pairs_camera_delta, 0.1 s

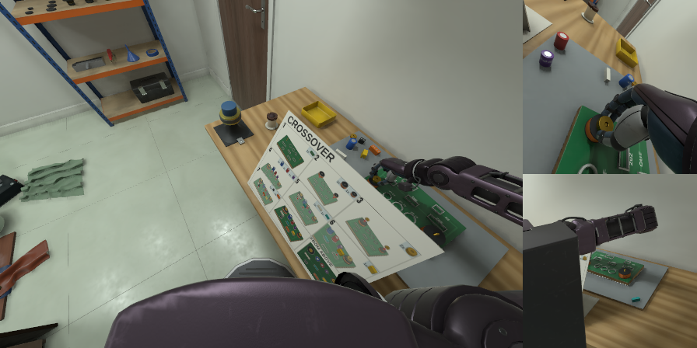R 392 16 591, 0 54 84, -23 -82 53, 19, tips 12 23 104, 21 55 106, 5 56 105, -8 34 48, -18 34 43. Base. Camera 573, 0 -54 -84

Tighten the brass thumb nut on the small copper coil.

position x=+0 y=+1 z=+0 rotation rx=+0.0 ry=+10.0 rz=+15.9 grip=-16 thumb thumb_x=+2 thumb_y=+12 thumb_z=-3 index index_x=-1 index_y=-7 index_z=-2 middle middle_x=+0 middle_y=-7 middle_z=-2 ring ring_x=-1 ring_y=+1 ring_z=-1 little little_x=+0 little_y=+0 little_z=+0 | base forward=+0 left=+0 turn_left=+0.0
